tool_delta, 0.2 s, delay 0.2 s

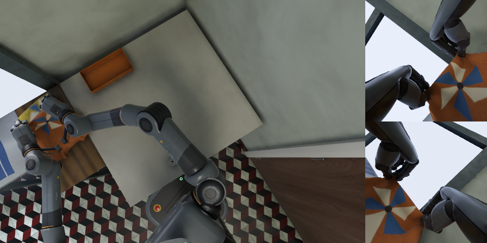R -566 1151 230, -40 81 44, -71 -57 41, 0, tips 17 34 124, 24 50 125, 6 50 126, -13 47 121. L -664 1151 131, -48 79 38, 34 56 -75, 0, tips 14 -43 121, 24 -56 125, 6 -57 126, -13 -48 121. Base. Camera 2049, 0 99 13, 100 0 0

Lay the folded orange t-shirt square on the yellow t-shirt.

R501505526497500500501t506541478i498475487m500485492r500501499 L499495527502499500500t509467481i498525488m500515492r500500500 B500500500
